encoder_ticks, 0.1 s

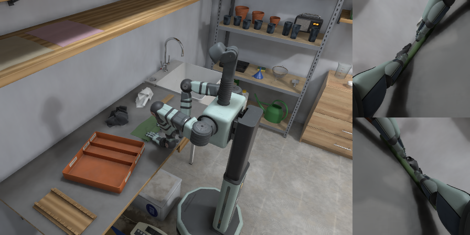R joints 93 -7 23 109 39 78 17, 466 -69 819, 44 8 -90, 88 17 44, 25, tips 47 87 62, 23 121 81, 4 129 85, -15 121 82. L joints 95 -8 20 110 30 76 11, 465 66 820, 41 -9 -91, -88 19 -42, 25, tips 46 -87 62, 22 -121 81, 3 -129 86, -15 -122 81. Torso joints 788. Base. Camera -281 1060 2039, 40 -67 -62, -85 -53 3
3101,1971,2307,3291,2493,2938,2240,25,47,87,62,23,121,81,4,129,85,-15,121,82,3128,1953,2271,3303,2389,2917,2177,25,46,-87,62,22,-121,81,3,-129,86,-15,-122,81,788,0,0,2048

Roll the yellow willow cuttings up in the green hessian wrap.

3097,1970,2306,3288,2492,2939,2240,25,46,87,62,23,120,81,4,129,85,-15,122,82,3126,1949,2266,3300,2385,2915,2179,25,47,-87,62,22,-120,82,3,-128,86,-15,-122,81,788,0,0,2048
